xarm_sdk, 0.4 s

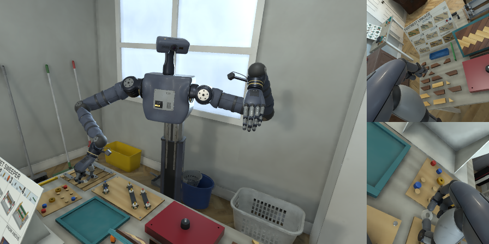R 451 -296 51, 1 0 -100, 92 -38 1, 7, tips 17 31 106, 18 62 108, 6 44 65, -10 42 57, -22 42 52. L 408 454 470, 0 0 -100, -100 0 0, 96, tips 15 12 123, 21 -106 124, 4 -106 125, -13 -107 122, -28 -104 102. Base. Camera 1260 415 718, -92 -24 -30, -27 96 6
right.set_servo_cartesian([450.7, -296.3, 50.9, 179.2, -0.2, 67.5])
right.set_gripper_position(59)
right.move_thumb(17.3, 31.3, 106.3)
right.move_index(17.9, 61.7, 107.6)
right.move_middle(6.0, 44.2, 64.6)
right.move_ring(-10.0, 41.8, 57.5)
right.move_little(-21.8, 41.6, 52.0)
left.set_servo_cartesian([408.0, 453.9, 470.2, 180.0, 0.0, -90.0])
left.set_gripper_position(850)
left.move_thumb(15.0, 12.0, 123.1)
left.move_index(21.1, -105.7, 124.2)
left.move_middle(4.0, -106.2, 125.3)
left.move_ring(-12.6, -106.9, 121.5)
left.move_little(-28.2, -104.4, 102.2)
base.move(0.0, 0.0, 0.0)

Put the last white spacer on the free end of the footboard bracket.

right.set_servo_cartesian([400.5, -232.0, 48.2, 179.5, -0.2, 67.6])
right.set_gripper_position(22)
right.move_thumb(17.4, 33.1, 104.7)
right.move_index(18.4, 57.8, 105.8)
right.move_middle(6.0, 44.2, 64.5)
right.move_ring(-10.4, 41.1, 58.2)
right.move_little(-21.4, 41.6, 51.9)
left.set_servo_cartesian([408.3, 453.9, 470.3, 180.0, 0.0, -90.0])
